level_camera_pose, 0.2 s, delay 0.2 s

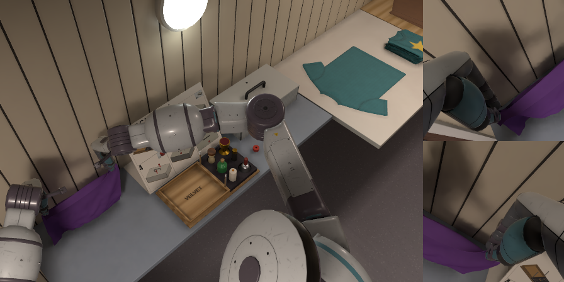R -367 1180 861, 1 100 0, -69 1 72, 0, tips 21 48 154, 27 64 155, 6 58 153. L -555 1179 687, 0 100 -1, 55 -1 -83, 0, tips 18 -44 153, 26 -62 154, 6 -60 154. Base. Camera 2230, 0 77 64, 100 0 0
R408795465501600500431501572000t500500500i500500500m500500500 L361795422500600499555499417000t500500500i500500500m500500500 B500500500

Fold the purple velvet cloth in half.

R419813455501600499431501572000t504529489i501481492m501494497 L371813411501600499555499417000t506474490i503518492m500506497
